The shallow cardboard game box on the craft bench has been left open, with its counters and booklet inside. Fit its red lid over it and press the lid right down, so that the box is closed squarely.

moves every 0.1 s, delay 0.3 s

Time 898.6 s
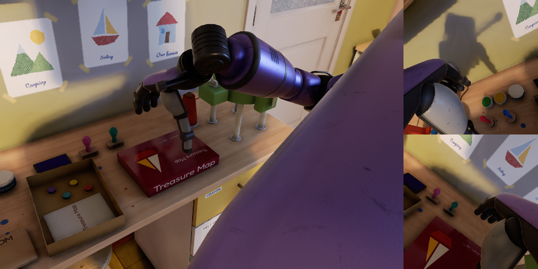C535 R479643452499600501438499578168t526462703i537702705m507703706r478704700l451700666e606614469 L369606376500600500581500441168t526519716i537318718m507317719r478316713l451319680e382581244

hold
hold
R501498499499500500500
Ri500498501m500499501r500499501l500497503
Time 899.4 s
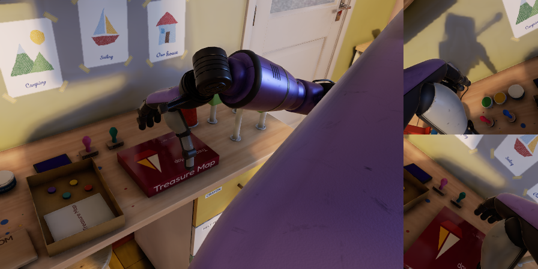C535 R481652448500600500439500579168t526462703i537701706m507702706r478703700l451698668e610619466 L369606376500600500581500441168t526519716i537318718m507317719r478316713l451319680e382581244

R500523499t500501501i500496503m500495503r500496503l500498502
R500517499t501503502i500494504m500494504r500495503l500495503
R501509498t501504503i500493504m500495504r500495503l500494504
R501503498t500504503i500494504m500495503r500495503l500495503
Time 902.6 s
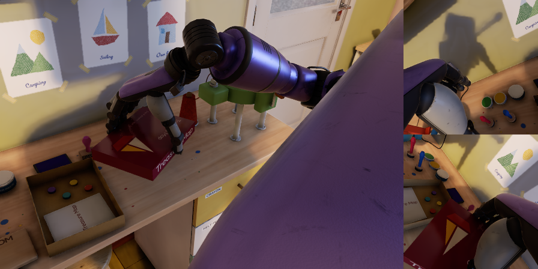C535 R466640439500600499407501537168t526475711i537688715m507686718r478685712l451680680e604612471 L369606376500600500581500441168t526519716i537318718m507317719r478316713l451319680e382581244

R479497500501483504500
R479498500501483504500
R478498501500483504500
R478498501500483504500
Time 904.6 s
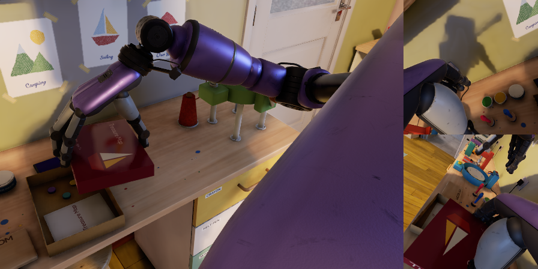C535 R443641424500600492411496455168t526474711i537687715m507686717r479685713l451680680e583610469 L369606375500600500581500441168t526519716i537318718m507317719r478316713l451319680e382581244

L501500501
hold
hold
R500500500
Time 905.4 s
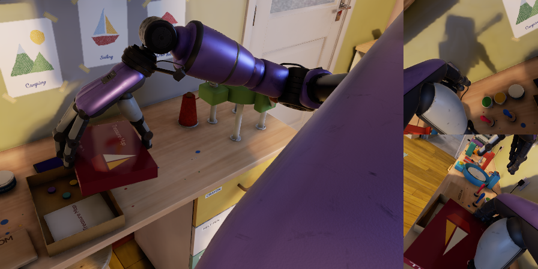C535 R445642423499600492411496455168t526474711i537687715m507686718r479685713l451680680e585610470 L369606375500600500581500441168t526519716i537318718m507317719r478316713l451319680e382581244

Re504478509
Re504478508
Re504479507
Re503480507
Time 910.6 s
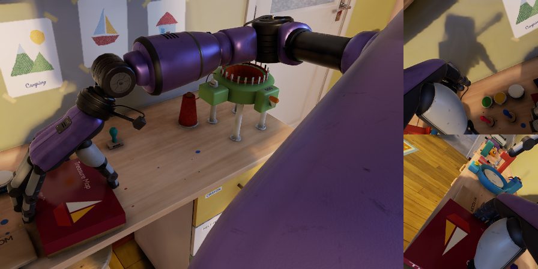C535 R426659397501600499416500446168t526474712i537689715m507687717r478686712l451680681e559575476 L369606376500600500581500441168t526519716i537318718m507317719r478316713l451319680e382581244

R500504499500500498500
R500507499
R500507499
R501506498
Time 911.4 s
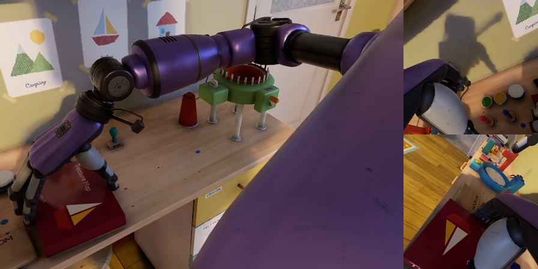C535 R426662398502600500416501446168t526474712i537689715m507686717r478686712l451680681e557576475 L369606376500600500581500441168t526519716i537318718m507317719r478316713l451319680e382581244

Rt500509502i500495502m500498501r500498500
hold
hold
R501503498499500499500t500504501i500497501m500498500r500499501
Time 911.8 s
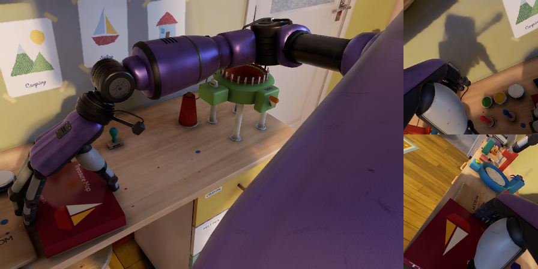C535 R426662397501600500416501446168t526473712i537688715m507686717r478686712l451680681e558576475 L369606375500600500581500441168t526519716i537318718m507317719r478316713l451319680e382581244

R501499498t500499500i500499500m500499500
R500499498t499497499i500501499m500501499r500501500l500501499
R500499498t499496497i500502498m500502498r500502498l500503498
R501497498t499496497i500504498m500504497r500504497l500505497
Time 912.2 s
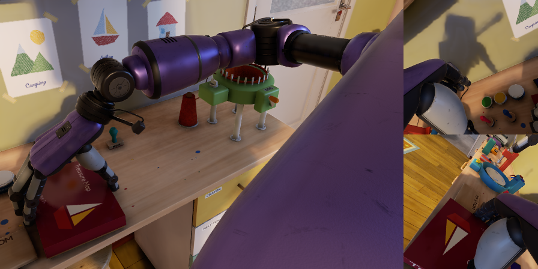C535 R426662398502600500416501446168t527474712i537690714m507687717r478687712l451680681e558576475 L369606376500600500581500441168t526519716i537318718m507317719r478316713l451319680e382581244

R501493499t500493496i500508495m500510494r500509493l500512492
R500485499t509487492i500515489m500510491r500514490l501516488
R500477499t502489493i500516489m500510491r500510492
R500468499t502493495i500507493m500510492r500510492l499511490e493486504
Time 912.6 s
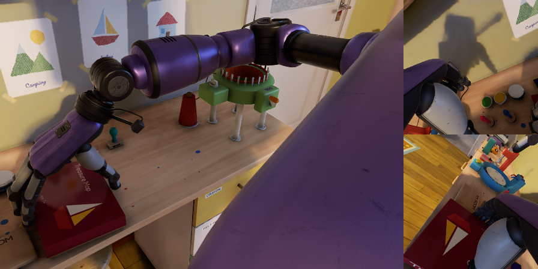C535 R426661397503600500416502446168t526468709i537693712m507691714r478690709l451684678e557576475 L369606376500600500581500441168t526519716i537318718m507317719r478316713l451319680e382581244

R501463499t495498498r500507495
R500462499
R500466499l500501500
R500473499t499500500
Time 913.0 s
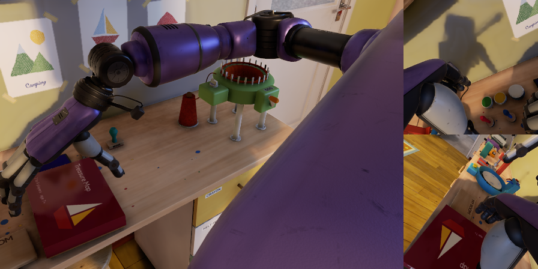C535 R426651398502600500416501446168t530456701i537707701m507705703r478705698l451701664e558571476 L369606376500600500581500441168t526519716i537318718m507317719r478316713l451319680e382581244

R500482499l501500500
R500491498
R500497499l500501499
hold
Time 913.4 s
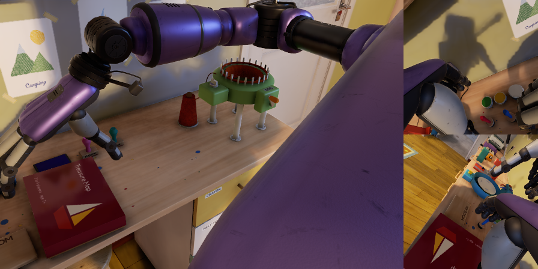C535 R426638398502600500416501446168t526456701i537706701m507707702r478708696l451704662e557565477 L369606376500600500581500441168t526519716i537318718m507317719r478316713l451319680e382581244

hold
E498500
E481498
E452495
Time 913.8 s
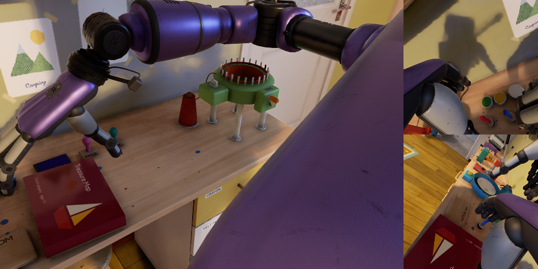C535 R426636397503600500416502446168t526456701i537706701m507707702r478708696l451703664e557564477 L369606376500600500581500441168t526519716i537318718m507317719r478316713l451319680e382581244

E421492
E403490
E405490
E428492
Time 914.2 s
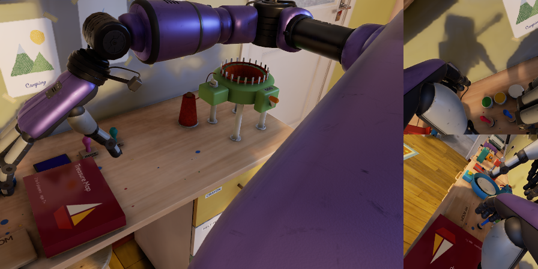C535 R426636397503600500416502446168t526456701i537706701m507707702r478708696l451703663e557564477 L369606376500600500581500441168t526519716i537318718m507317719r478316713l451319680e382581244

hold
hold
hold
hold
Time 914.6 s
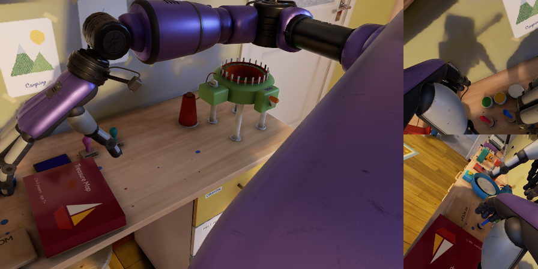C535 R426636397503600500416502446168t526456701i537706701m507707702r478708696l451703663e557564477 L369606376500600500581500441168t526519716i537318718m507317719r478316713l451319680e382581244

hold
hold
hold
R507498501
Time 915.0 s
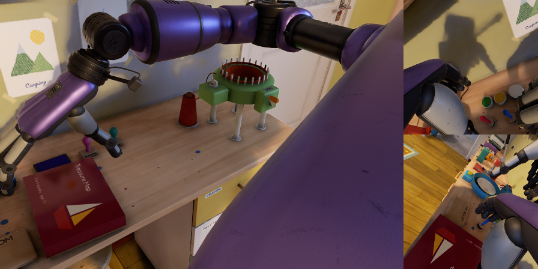C535 R426636397503600500416502446168t526456701i537706701m507707702r478708696l451703663e557564477 L369606376500600500581500441168t526519716i537318718m507317719r478316713l451319680e382581244

R514498503500500499500e503499501
R526496507501499498500
R536494509501499497500
R545495512501499496500
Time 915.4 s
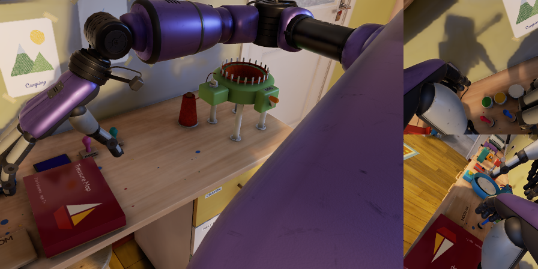C535 R427636398503600500416502446168t526456701i537706701m507707702r478708696l451703663e557564477 L369606376500600500581500441168t526519716i537318718m507317719r478316713l451319680e382581244

R549495513500499496500
R550494514500499495500e530496507
R550494514501499494500e529494506
R549494514501499493500e526495504
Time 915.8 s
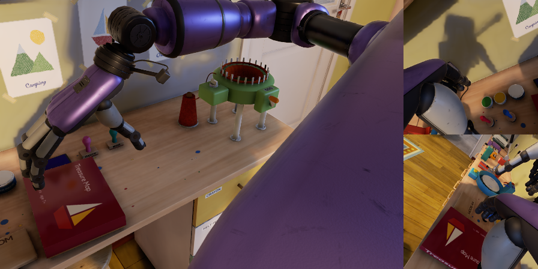C535 R443634403505600502416505445168t526456701i537706701m507707702r478708696l451703663e569561482 L369606376500600500581500441168t526519716i537318718m507317719r478316713l451319680e382581244

R550495514500499493500e528496503
R550494514500499493500e528495502
R550495514501499493500e527495501
R548495515501499493500e526495500
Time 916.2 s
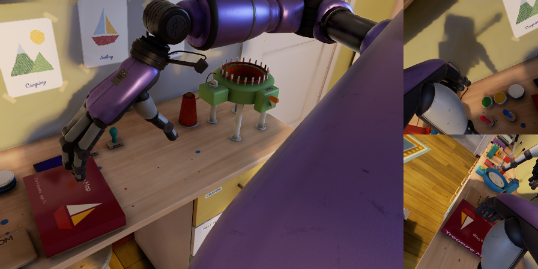C535 R464632410509600503417509445168t526456701i537706701m507707702r478708696l451703663e588558486 L369606376500600500581500441168t526519716i537318718m507317719r478316713l451319680e382581244

R548496517501499493500
R547496519500499494500
R546498520500499494500
R544499522
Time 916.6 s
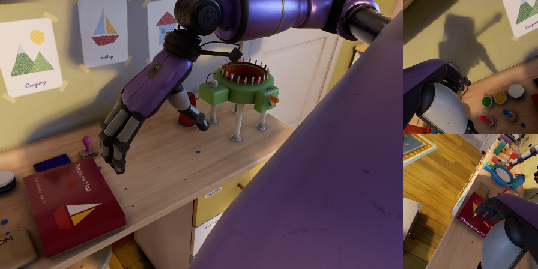C535 R485630417514599505419514444168t526456701i537706701m507707702r478708696l451703663e608555487 L369606376500600500581500441168t526519716i537318718m507317719r478316713l451319680e382581244

R542499523501500495500
R541500524501500495500
R540501525e523497492
R538502526500500496500e524497492
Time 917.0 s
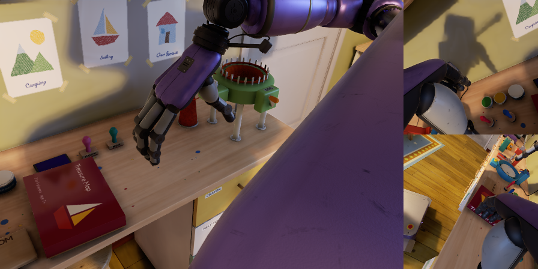C535 R504629427517598505420517443168t526456701i537706701m507707702r478708696l451703663e628554485 L369606376500600500581500441168t526519716i537318718m507317719r478316713l451319680e382581244

R536502528e521498492
R535504527e518501492
R530503526
R523502519
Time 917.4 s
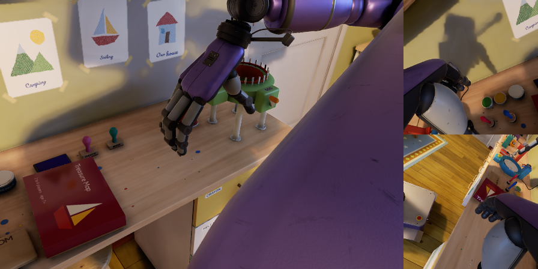C535 R520629439519598506420519443168t526456701i537706701m507707702r478708696l451703663e648552480 L369606376500600500581500441168t526519716i537318718m507317719r478316713l451319680e382580243

R515501512
R507500506
hold
hold
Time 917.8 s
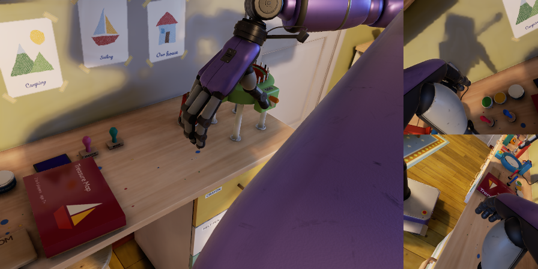C535 R531631448520598505420519443168t526456701i537706701m507707702r478708696l451703663e661550474 L369606376500600500581500441168t526519716i537318718m507317719r478316713l451319680e382580243

hold
hold
hold
hold
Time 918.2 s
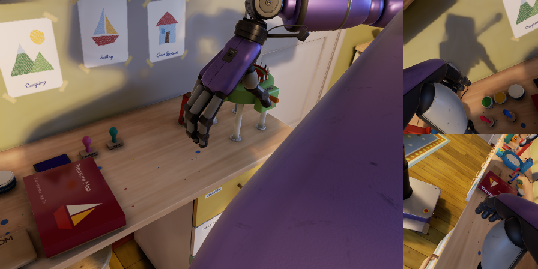C535 R532631450521598506421521443168t526456701i537706701m507707702r478708696l451703663e662550473 L369606376500600500581500441168t526519716i537318718m507317719r478316713l451319680e382581243

R500499500
hold
hold
hold
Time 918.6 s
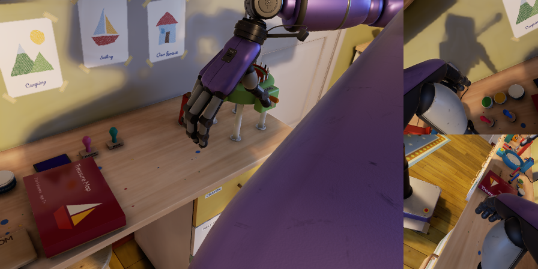C535 R532631450521597506421521443168t526456701i537706701m507707702r478708696l451703663e662550474 L369606376500600500581500441168t526519716i537318718m507317719r478316713l451319680e382581243

R502499500
R503499501
R505499502
R506499503
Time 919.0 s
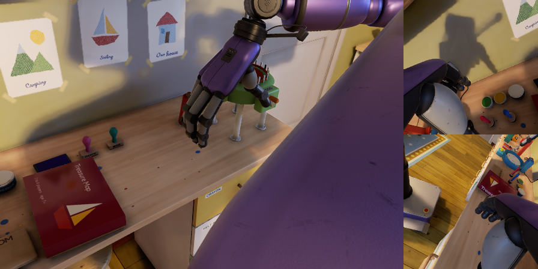C535 R532631450521597506421521443168t526456701i537706701m507707702r478708696l451703663e661550474 L369606376500600500581500441168t526519716i537318718m507317719r478316713l451319680e382581243

R506500503
R505500503
R505499503
R506499503
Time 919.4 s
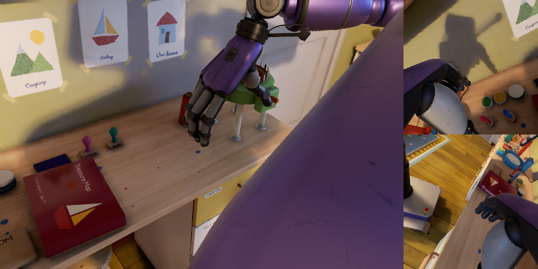C535 R534630451521598506421521443168t526456701i537706701m507707702r478708696l451703663e663550473 L369606376500600500581500441168t526519716i537318718m507317719r478316713l451319680e382581243

R506499502
R506499502
R506498503
R506498504t500496498
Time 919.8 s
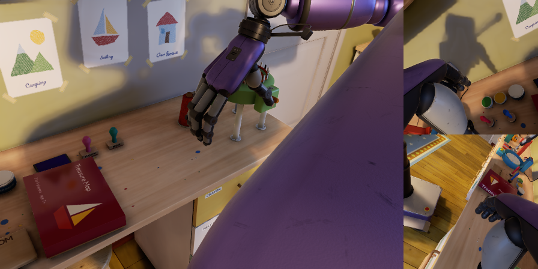C535 R536631453521598506421521443168t526458702i537706701m507707702r478708696l451703663e665550472 L369606376500600500581500441168t526519716i537318718m507317719r478316713l451319680e382581243

R506498504
R507498503t499495497
R507498503
R506497504
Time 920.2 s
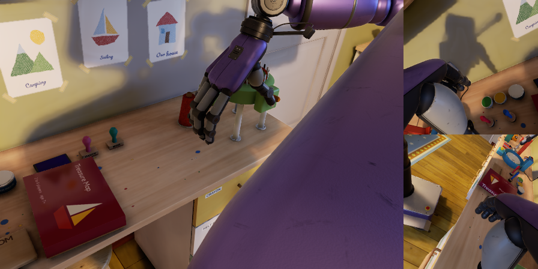C535 R537630454521597506421521443168t527459702i537706701m507707702r478708696l451703663e666549471 L369606376500600500581500441168t526519716i537318718m507317719r478316713l451319680e382581243

R506497504t501496497
R506497504t502495497
R507498504t504495497
R506498504
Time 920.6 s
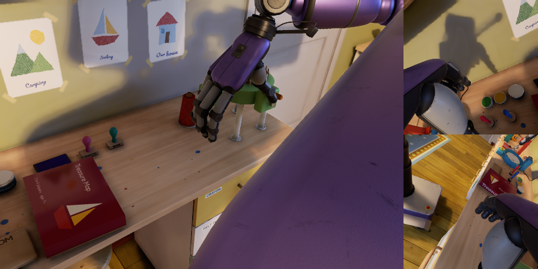C535 R539629455521598506420521443168t524458702i537706701m507707702r478708696l451703663e669549470 L369606376500600500581500441168t526519716i537318718m507317719r478316713l451319680e382581243

R505498502t505496497
Rt506496497
R502499500 L501499499
Rt507496497
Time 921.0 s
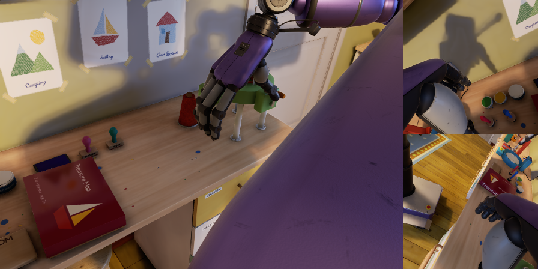C535 R541629457521598506420520443168t523457701i537706701m507707702r478708696l451703663e671548468 L369606376500600500581500441168t526519716i537318718m507317719r478316713l451319680e382581243

Rt507496497
Rt508495496
R498498497
R493498492t499497498
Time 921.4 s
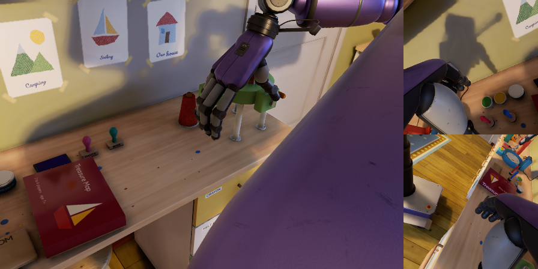C535 R541629457521598506421521443168t524457701i537706701m507707702r478708696l451703663e671548468 L369606376500600500581500441168t526519716i537318718m507317719r478316713l451319680e382581243

R486497486t500499499
R480495480t498498499
R475492476
R473489474
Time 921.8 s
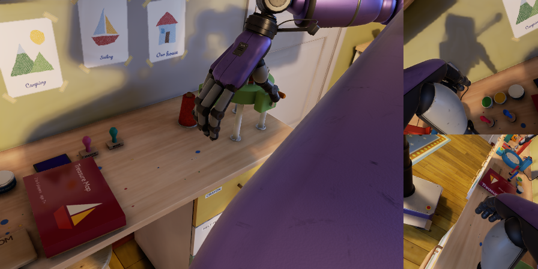C535 R539628455521598506421521443168t527457701i537706701m507707702r478708696l451703663e669549469 L369606376500600500581500441168t526519716i537318718m507317719r478316713l451319680e382581243

R473486473e458503521
R474484474t501500500e457499519
R478485477
R485488483
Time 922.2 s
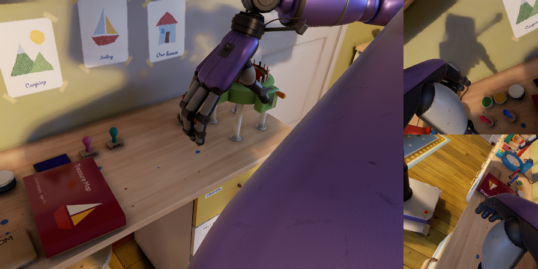C535 R529625445523597506421522443168t525457701i537706701m507707702r478708696l451703663e658551475 L369606376500600500581500441168t526519716i537318718m507317719r478316713l451319680e382581243

R494494491
R499498497
hold
hold
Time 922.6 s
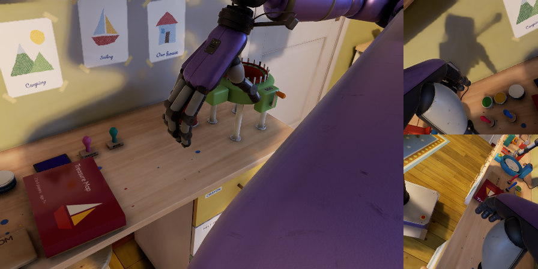C535 R520620436523597507421523443168t525457701i537706701m507707702r478708696l451703663e646550480 L369606375500600500581500441168t526519716i537318718m507317719r478316713l451319680e382581244

hold
R501499500500500500500
hold
hold
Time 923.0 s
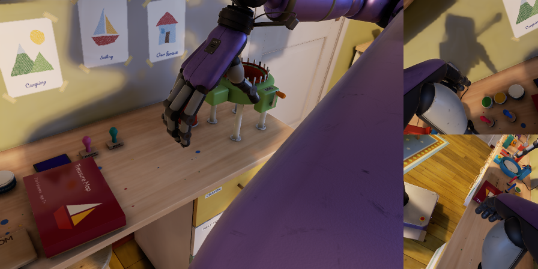C535 R520620436522597506421521443168t525457701i537706701m507707702r478708696l451703663e646550480 L369606376500600500581500441168t526519716i537318718m507317719r478316713l451319680e382581244

hold
hold
hold
hold
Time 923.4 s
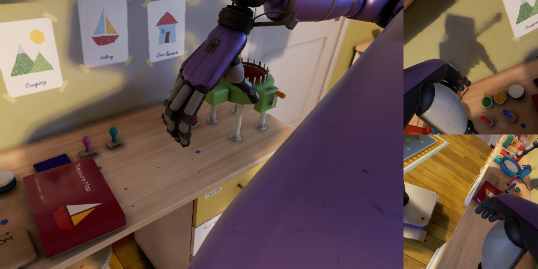C535 R520620436522597506421521443168t525457701i537706701m507707702r478708696l451703663e646550480 L369606376500600500581500441168t526519716i537318718m507317719r478316713l451319680e382581244

hold
hold
hold
hold
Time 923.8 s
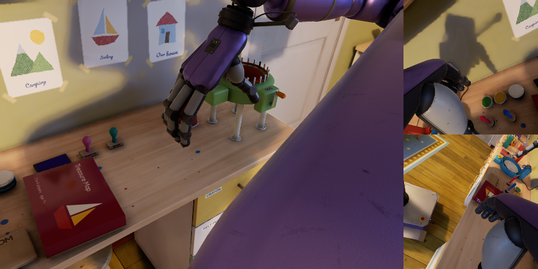C535 R520620436522597506421521443168t525457701i537706701m507707702r478708696l451703663e646550480 L369606376500600500581500441168t526519716i537318718m507317719r478316713l451319680e382581244

hold
hold
hold
hold
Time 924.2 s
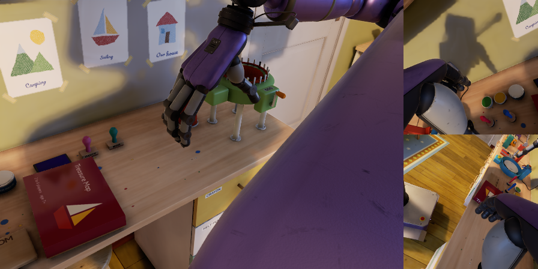C535 R520620436522597506421521443168t525457701i537706701m507707702r478708696l451703663e646550480 L369606376500600500581500441168t526519716i537318718m507317719r478316713l451319680e382581244

done
